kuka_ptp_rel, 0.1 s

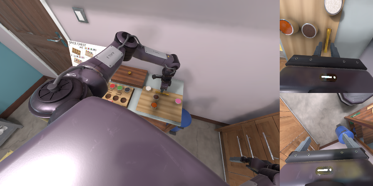R joints 0 4 28 104 11 -106 -39, 395 -430 103, 0 0 -100, 0 100 0, 110. L joints 83 25 -114 68 -63 4 72, 555 178 78, 0 0 -100, 89 45 0, 28. Torso joints 830. Base. Head 40 58. Camera 109 43 726, 40 34 -85, 64 -77 0

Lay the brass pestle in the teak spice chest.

L: PTP_REL {A1 -0.36, A2 -0.93, A3 -0.92, A4 -1.33, A5 1.05, A6 0.75, A7 -0.86}
